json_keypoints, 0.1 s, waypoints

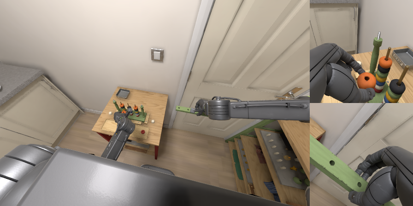R 458 -154 1097, 0 0 -100, 100 -2 0, 23, tips 12 21 104, 21 57 105, 6 57 105, -8 36 47, -18 35 43. L 428 298 969, 69 1 -73, 0 -100 0, 14, tips 13 -21 104, 13 -58 105, 5 -38 53, -8 -35 48, -18 -34 44. Base. Head 12 54. Camera 123 15 1581, 57 12 -81, 21 -98 0
{"right": {"points": [457.6, -154.0, 1216.9, 436.2, -153.4, 1096.9, 479.5, -154.0, 1096.9], "thumb": [12.2, 21.5, 104.0], "index": [20.5, 57.1, 104.8], "middle": [5.6, 57.4, 105.1], "ring": [-8.2, 36.3, 46.8], "little": [-18.2, 35.0, 42.6]}, "left": {"points": [345.0, 297.3, 1056.6, 427.6, 280.8, 969.3, 427.5, 315.2, 969.5], "thumb": [13.2, -20.7, 104.1], "index": [13.2, -57.8, 105.3], "middle": [5.3, -37.6, 52.6], "ring": [-7.9, -34.8, 47.9], "little": [-17.8, -33.5, 43.8]}, "base": [0.0, 0.0, 0.000], "head": [0.210, 0.944]}

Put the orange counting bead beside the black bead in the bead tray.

{"right": {"points": [459.1, -153.8, 1216.4, 444.7, -153.6, 1096.4, 473.1, -153.7, 1096.4], "thumb": [13.3, 36.6, 99.9], "index": [18.7, 49.4, 103.1], "middle": [5.1, 49.4, 101.9], "ring": [-8.3, 36.5, 46.6], "little": [-17.6, 34.1, 43.3]}, "left": {"points": [329.5, 306.4, 994.6, 411.3, 295.9, 906.8, 411.5, 316.6, 907.0], "thumb": [14.0, -32.7, 101.0], "index": [14.7, -44.8, 101.9], "middle": [5.3, -37.6, 52.5], "ring": [-8.0, -34.9, 47.6], "little": [-17.5, -33.6, 43.8]}, "base": [-0.1, -0.6, 0.000], "head": [0.204, 0.941]}
